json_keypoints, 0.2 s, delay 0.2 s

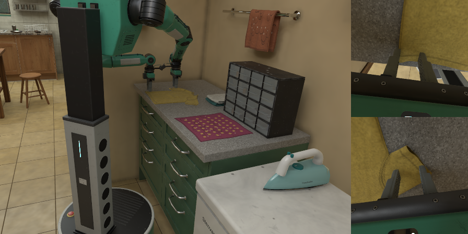R 740 -116 941, -1 -1 -100, 75 66 -1, 36. L 556 6 941, 0 0 -100, -75 -67 0, 34. Base. Camera -1083 -826 1485, 87 33 -38, 37 -93 5
{"right": {"points": [740.9, -114.6, 1060.6, 719.0, -134.5, 940.9, 761.0, -97.1, 940.3]}, "left": {"points": [556.4, 6.3, 1061.4, 536.2, -11.9, 941.5, 576.5, 24.1, 941.4]}, "base": [0.0, 0.0, 0.000]}

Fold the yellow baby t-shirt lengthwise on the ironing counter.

{"right": {"points": [744.1, -114.4, 1049.7, 722.6, -134.2, 930.0, 764.6, -96.9, 929.4]}, "left": {"points": [559.2, 3.5, 1050.2, 539.0, -14.7, 930.3, 579.2, 21.3, 930.2]}}
